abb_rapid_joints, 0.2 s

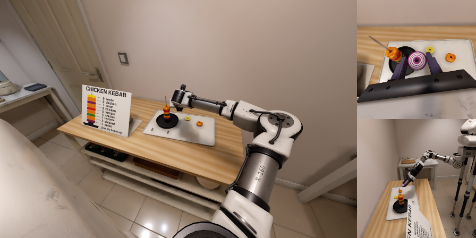R joints 17 105 -95 101 60 -58 -111, 811 364 194, 65 36 -67, 49 -87 0, 49. Torso joints 627. Base. Camera 244 43 610, 67 39 -63, 50 -86 0
MoveAbsJ [17.0,105.3,-94.5,100.7,59.7,-58.1,-111.3], vmax, fine, tool0;
g_MoveTo 49.0;
Set_torso [626.5];
Set_base [0.0,0.0,0.0];

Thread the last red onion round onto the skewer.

MoveAbsJ [11.8,108.8,-92.7,96.4,64.4,-60.6,-112.4], vmax, fine, tool0;
g_MoveTo 43.1;
Set_torso [623.7];
